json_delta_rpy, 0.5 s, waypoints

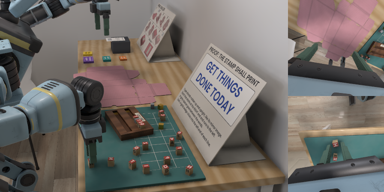R 283 -451 48, 1 1 -100, 7 100 1, 30. L 519 137 273, 0 0 -100, 0 -100 0, 110. Base. Camera 74 -1271 620, 38 83 -41, 91 -42 1

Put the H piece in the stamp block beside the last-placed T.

{"right": {"position": {"x": -1.1, "y": -0.5, "z": -16.8}, "rotation": {"roll": -0.4, "pitch": -0.3, "yaw": 0.3}, "grip": 0.10}, "left": {"position": {"x": 0.0, "y": -0.1, "z": 0.0}}}
